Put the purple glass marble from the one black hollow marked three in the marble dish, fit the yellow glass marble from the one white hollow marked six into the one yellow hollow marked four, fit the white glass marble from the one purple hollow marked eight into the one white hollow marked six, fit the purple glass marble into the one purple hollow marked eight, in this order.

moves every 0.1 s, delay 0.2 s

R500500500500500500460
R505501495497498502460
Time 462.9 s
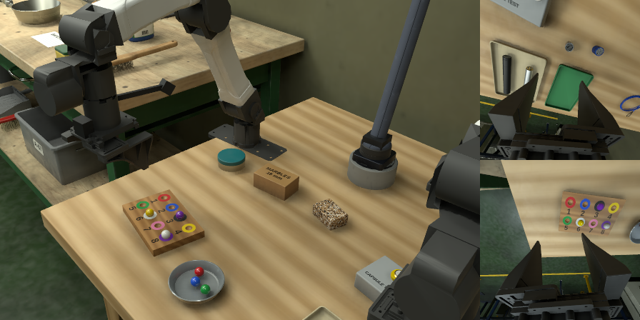C532 R453622448502600501576499434075 L565623352500600502576501435075

R514501487493495505468
R524506478488491508500
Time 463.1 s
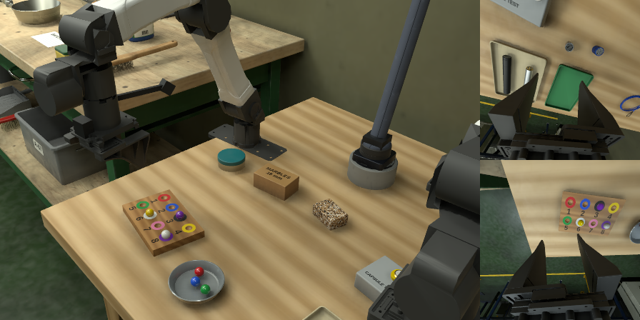C532 R453622448502600501576499435049 L565623352500600502576501435075

R534509469483487510500
R539512462479485512500
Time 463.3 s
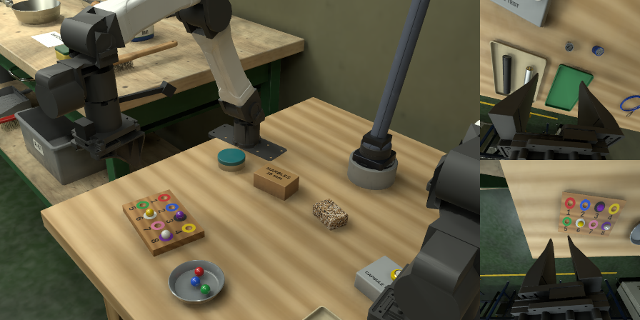C532 R455623448502600500577499436028 L565623352500600502576501435075

R539516459478485512500
R535521462479487510500
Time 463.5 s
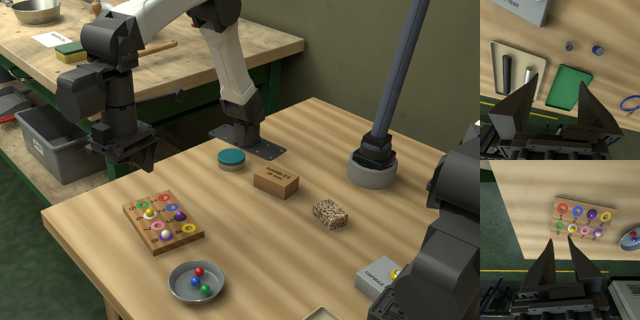C532 R461625445499600495581498442028 L565623352500600502576501435075

R530524466481489508500
R520526474486493505500
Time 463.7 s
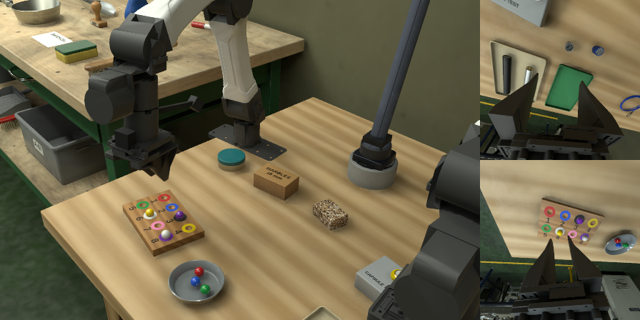C532 R468628441495599488586498449028 L565623352500600502576501435075

R511528481493496501500
R504524486498499499500
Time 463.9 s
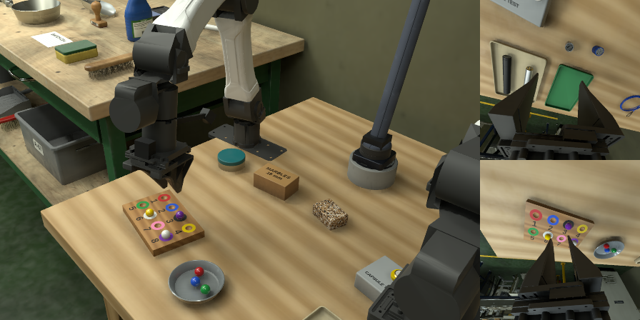C532 R474633438494598482589497455028 L565623352500600502576501435075

R501519489
R502518494502500498500
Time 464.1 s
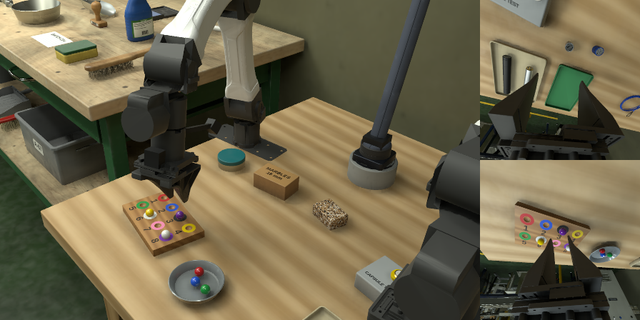C532 R475636437493597479590497457028 L565623352500600502576501435075

hold
hold
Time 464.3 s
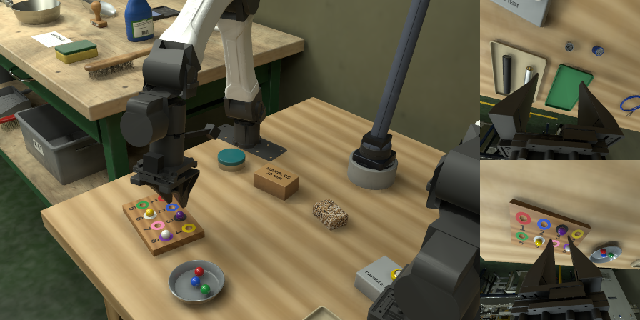C532 R475638435493598479590497457028 L565623352500600502576501435075

hold
hold
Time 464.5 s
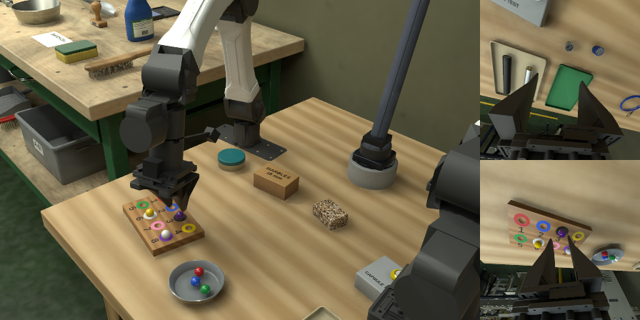C532 R475640435494598480590497457028 L565623352500600502576501435075

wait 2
R503511495500500497500
R504515494501499496500
R504520494502499495500
R505521496503499495500
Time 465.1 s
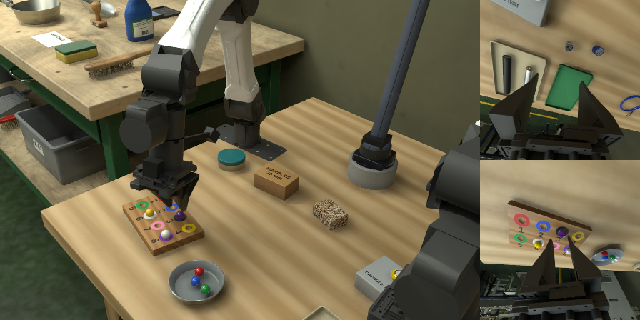C532 R475640435494598480590497457028 L565623352500600502576501435075

hold
R502509496
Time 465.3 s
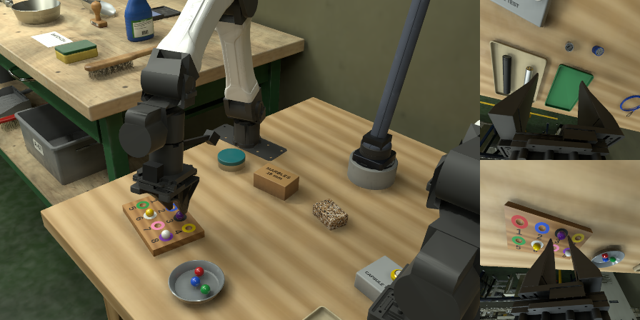C532 R475642435495598481590496457028 L565623352500600502576501435075

R502507496
R502507496500500498485
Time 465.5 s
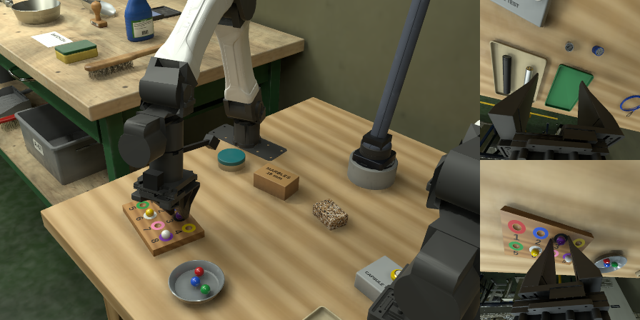C532 R476644435497598483590495457028 L565623352500600502576501435075

hold
hold
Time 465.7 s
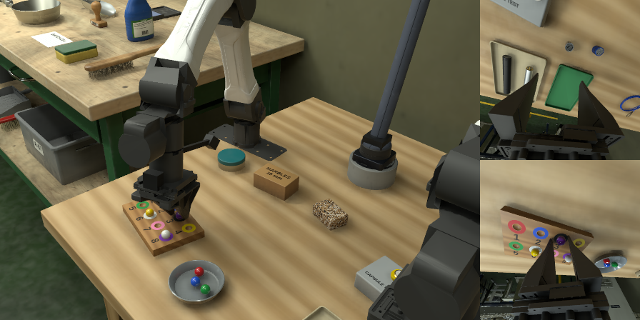C532 R476644435497598483590495457028 L565623352500600502576501435075

hold
hold
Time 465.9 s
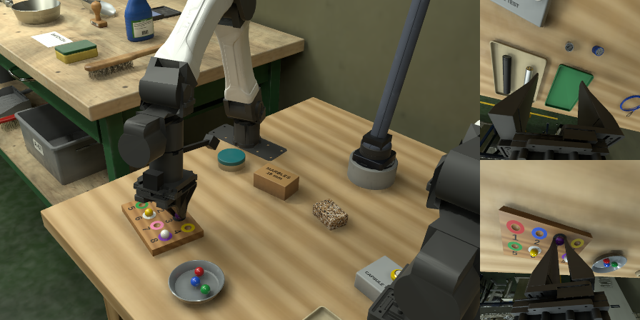C532 R476644435497598483590495457015 L565623352500600502576501435075

R502507496500500498497
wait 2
R500489493495500501500
R498473489490500503500
R497462482487501506500
R496456474486503507500
R497466458489506507500
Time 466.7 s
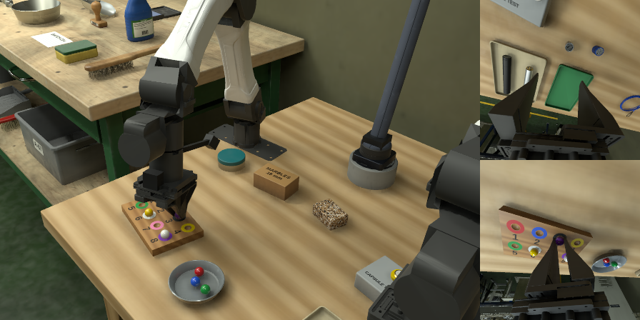C532 R476643435497598481590495457015 L565623352500600502576501435075

R500483443494509505500
R505497432497512503500
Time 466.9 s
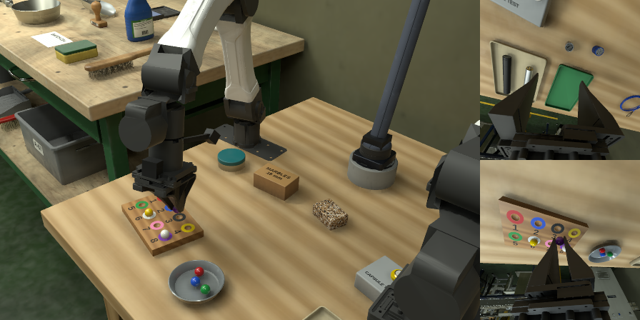C532 R475637432493597475590495457015 L565623352500600502576501435075

R510510428500516501500
R516515429500518501500
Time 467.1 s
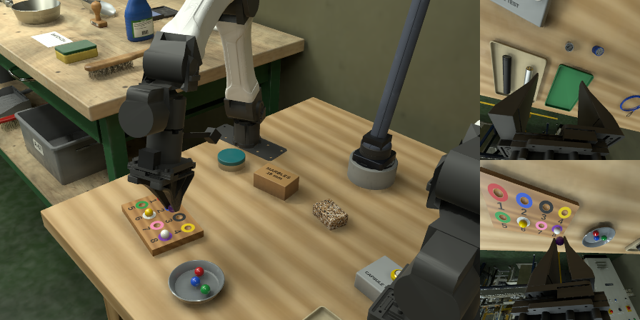C532 R474632422489594468589495455015 L565623352500600502576501435075

R519512431498519501500
R519511439498518501500
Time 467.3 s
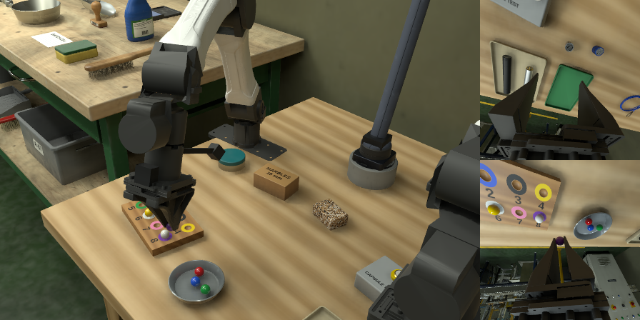C532 R476633410488594468587495451015 L565623352500600502576501435075

R517514451498517501500
R511518471501514500500
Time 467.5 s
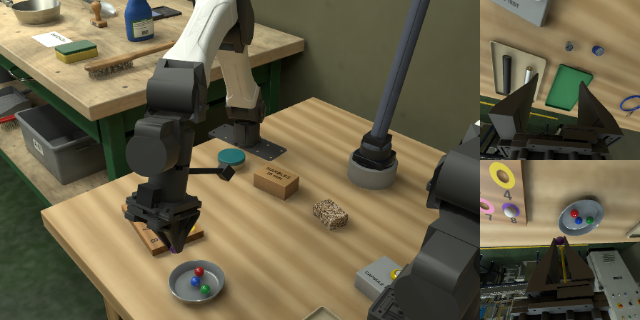C532 R479635399485593467583494445015 L565623352500600502576501435075

R506521490505510500500
R502520501
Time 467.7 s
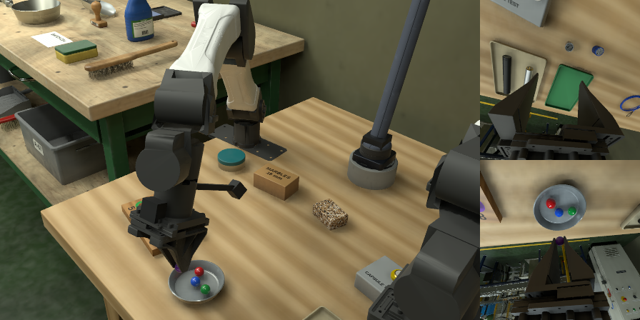C532 R482635390483592464580492440015 L565623352500600502576501435075

R499517504506504500500
R499512503
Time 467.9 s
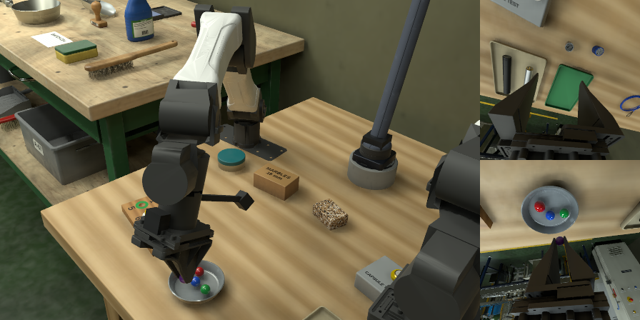C532 R483638388482592466577492437015 L565623352500600502576501435075

hold
hold
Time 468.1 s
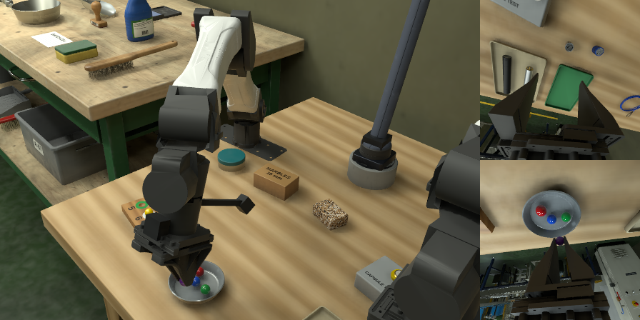C532 R483639389481593468576493435015 L565623352500600502576501435075

hold
hold
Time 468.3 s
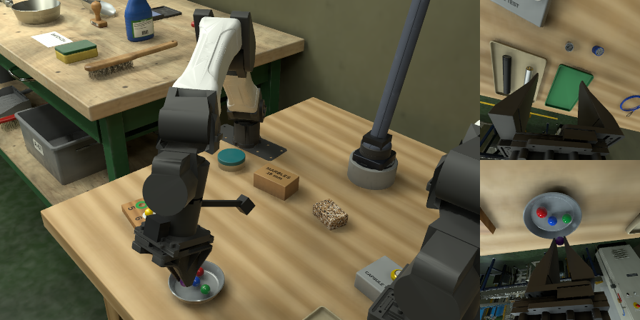C532 R483640389482593469576493435015 L565623352500600502576501435075

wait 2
R501513502504501499500
R503519504505500498500
R503524506506500497500
R503526506507500497500
R503526507
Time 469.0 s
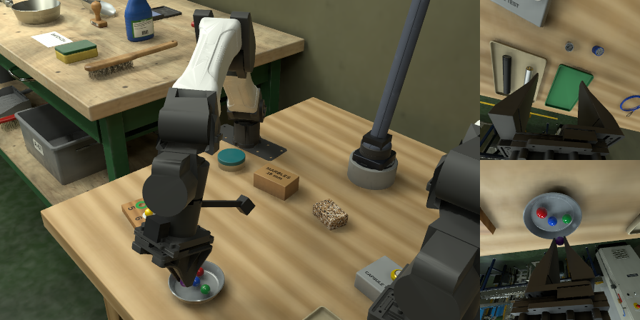C532 R483640389482593469576494435015 L565623352500600502576501435075

R504525506506500498500
R503520506
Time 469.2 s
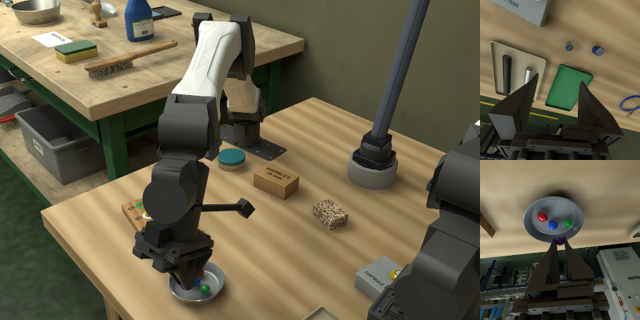C532 R483643390482594471576494435015 L565623352500600502576501435075

R503517505505500498500
hold
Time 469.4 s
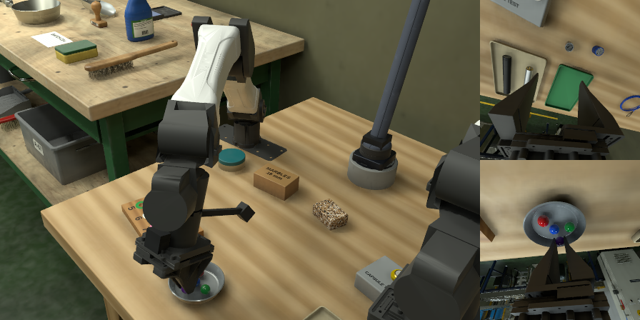C532 R483644390483595473576495435015 L565623352500600502576501435075

hold
R503512504504500498511
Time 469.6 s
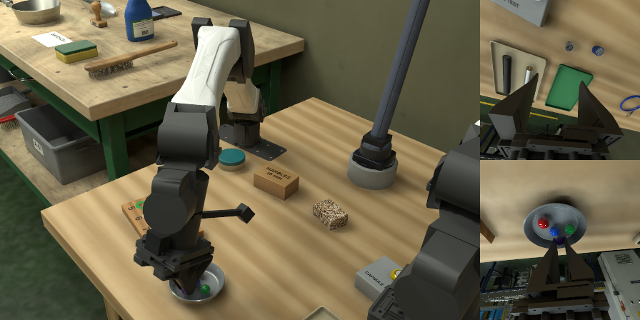C532 R483645390483595473576495435015 L565623352500600502576501435075

hold
hold
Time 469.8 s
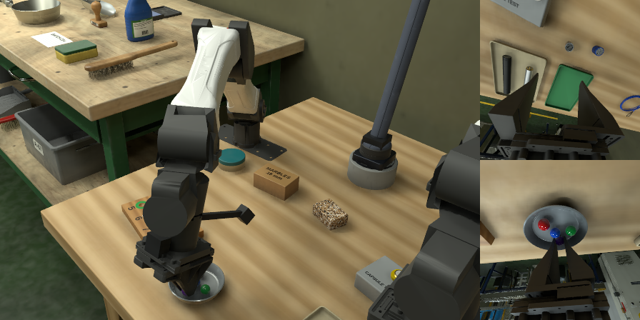C532 R483646390483595474576496435015 L565623352500600502576501435075

hold
hold
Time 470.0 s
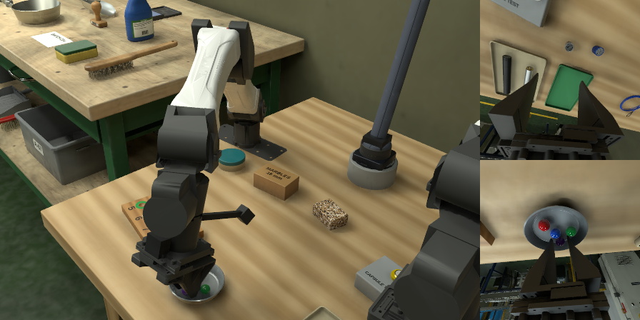C532 R483646391483595474576496435026 L565623352500600502576501435075

hold
R502490499498500499500
R500472497494499500503
R495456500490499501500
R488445506489498502500
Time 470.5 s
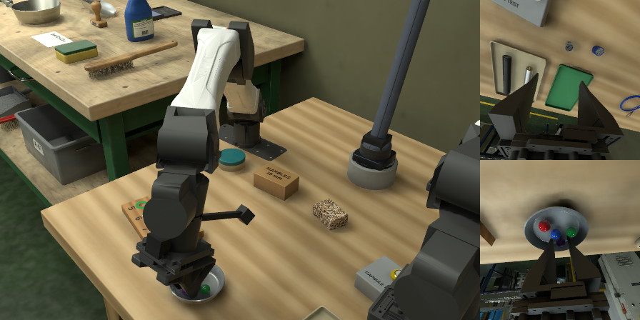C532 R483646391483595474576496435026 L565623352500600502576501435075

R478446519490496502500
R467456531494495502500
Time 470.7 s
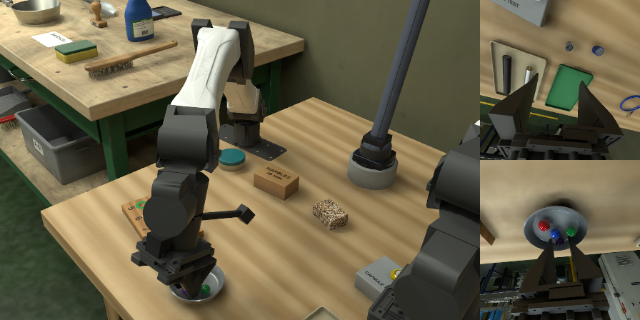C532 R483645390483595473576495435029 L565623352500600502576501435075

R459475545499494501500
R458491556503492501500
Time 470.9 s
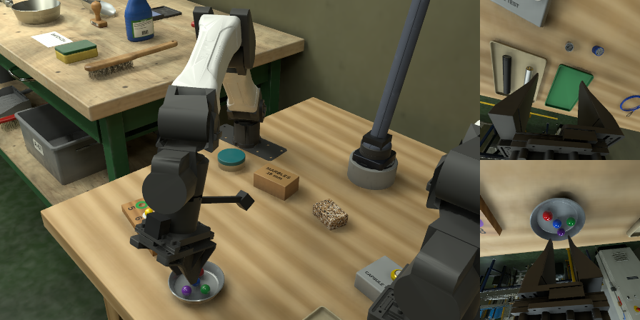C532 R482637392482593469577493436029 L565623352500600502576501435075

R463499563505490500500
R470498565504488500500
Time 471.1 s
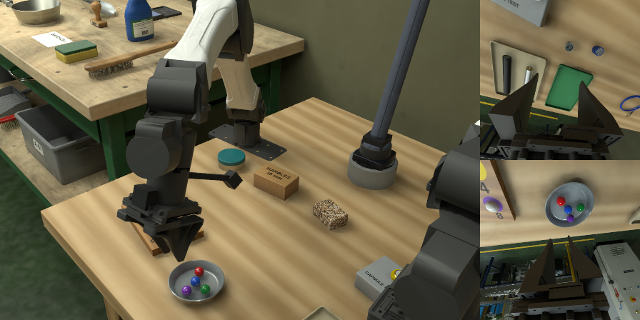C532 R476631397482592466577492437029 L565623352500600502576501435075

R475495563502487499500
R478493560500487499500
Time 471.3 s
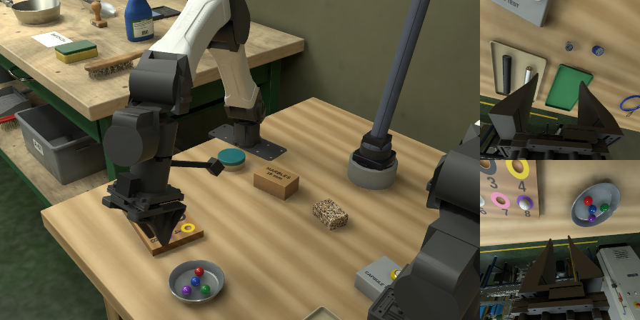C532 R469633407482594471578495437029 L565623352500600502576501435075

R484498553500487499500
R489506545501488498500
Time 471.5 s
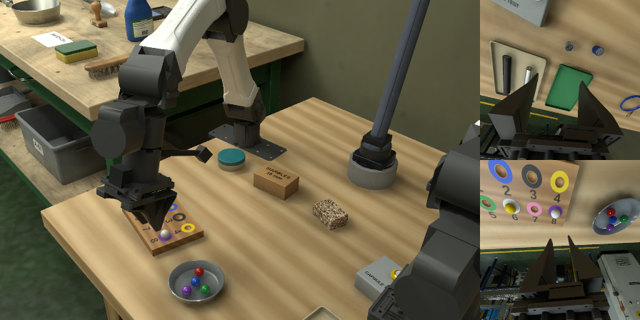C532 R465634418484595474580497440029 L565623352500600502576501435075

R497516530503489497500
R501523517504492496500
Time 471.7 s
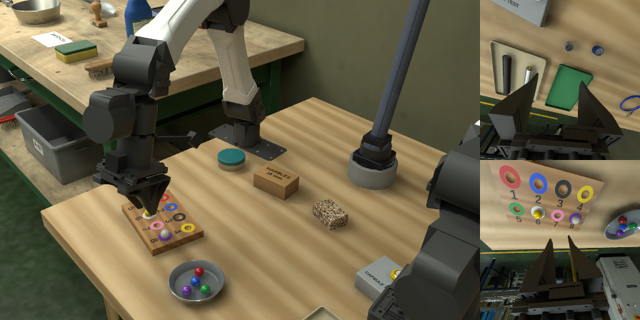C532 R461633428486596475582497443029 L565623352500600502576501435075

R502522506504494496500
R501518501
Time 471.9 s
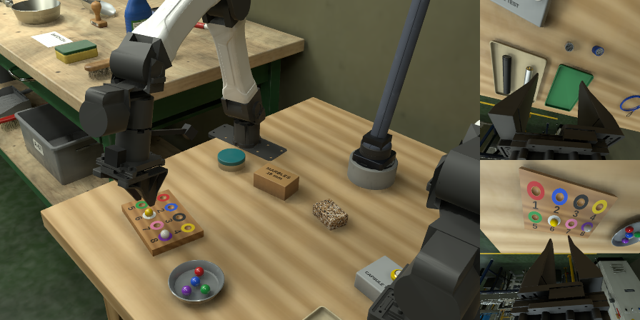C532 R460635434489597477584497446029 L565623352500600502576501435075

R501516500502498497500
hold
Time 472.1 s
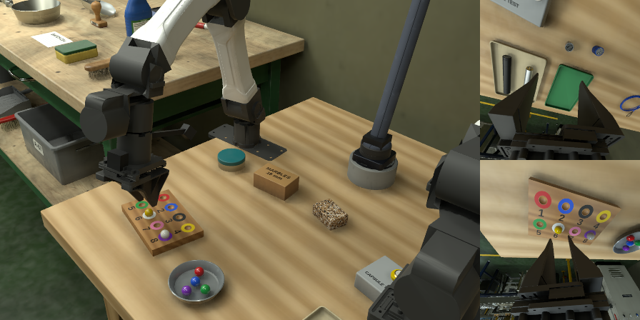C532 R461637436491597479586497449029 L565623352500600502576501435075

hold
hold
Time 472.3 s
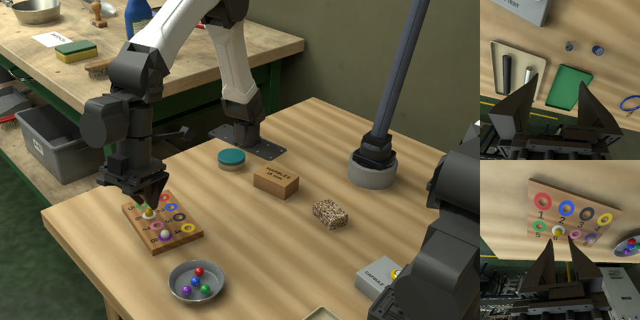C532 R461639436492598480586497450029 L565623352500600502576501435075

R498512500502500499500
R496517500504500500500
R496522501505500500500
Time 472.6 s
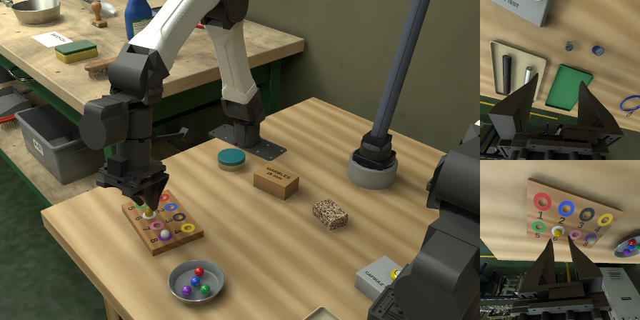C532 R461639436492598480586497450029 L565623352500600502576501435075

R496523502506500499500
hold
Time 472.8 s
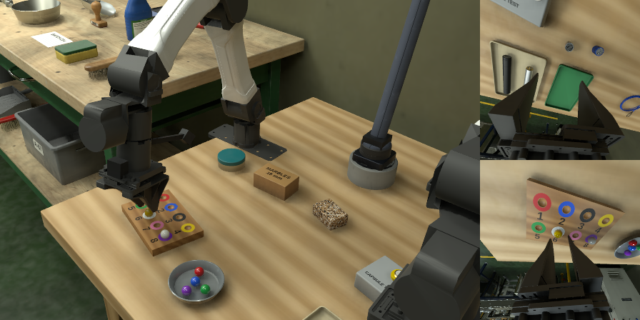C532 R461641436492598481586497450029 L565623352500600502576501435075

R497511501
hold
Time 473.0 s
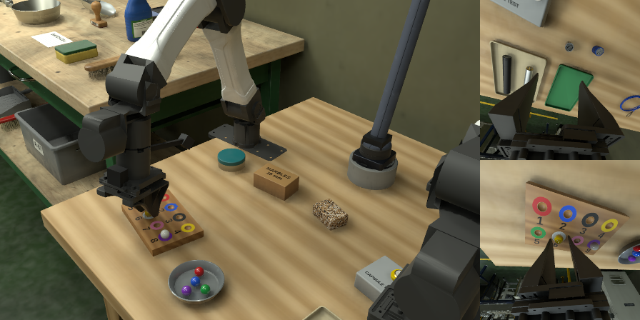C532 R461644436493599484586498450029 L565623352500600502576501435075

R497508500502500501484
hold
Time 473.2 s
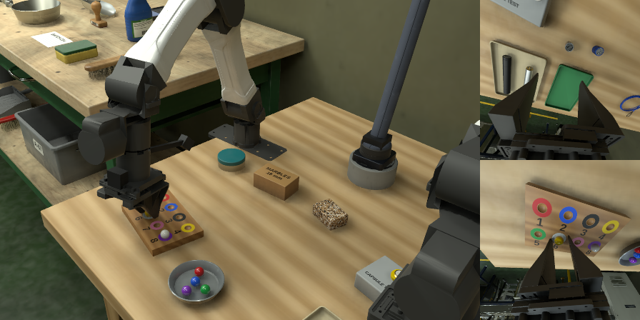C532 R461644436493599484586498450029 L565623352500600502576501435075

R497508500
hold
